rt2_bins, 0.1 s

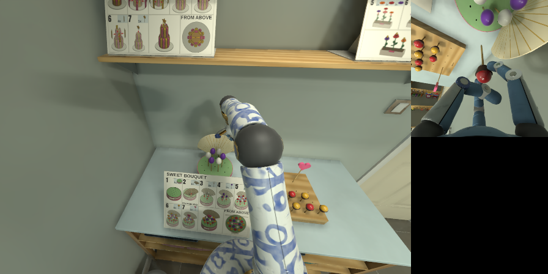R 639 74 1111, 26 -24 -93, 97 11 24, 36, tips 0 28 102, 23 12 151, -22 10 150. Base. Camera 25 162 1628, 76 10 -64, 12 -99 0

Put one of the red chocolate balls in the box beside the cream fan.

0 135 145 129 128 128 133 217 128 128 128 128 128 128 128 128 128 128 128 128
